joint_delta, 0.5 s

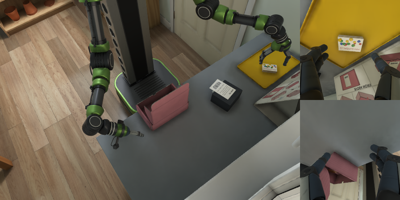R joints 35 21 73 56 -95 110, 549 -390 786, -2 35 -93, -70 -67 -24, 98, tips 0 -58 146, 12 57 147, -12 57 147. L joints 26 27 69 -3 -56 -159, 653 485 791, 12 -13 -98, 74 68 0, 107, tips 0 62 146, 12 -62 146, -12 -62 147. Torso joints 584. Base. Camera 1023 -474 1845, -47 22 -86, 55 83 -9

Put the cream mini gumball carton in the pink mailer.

R500500499500500500501t500500500i500500500m500500501 L501502437496561504486t500493500i500509500m500507500 B500500500
